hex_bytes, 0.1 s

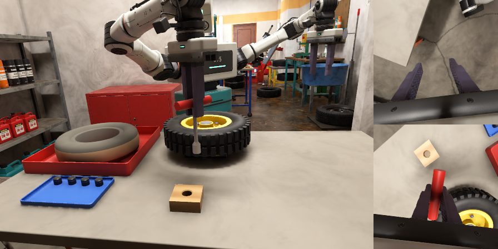R 11 142 579, 0 100 -1, -61 1 79, 21. L 553 120 1038, 0 100 0, -38 0 92, 62. Base. Camera 1197, -2 29 96, 100 6 0

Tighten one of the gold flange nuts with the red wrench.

72684979F8027FA585FFF80080080080080080084D800800800
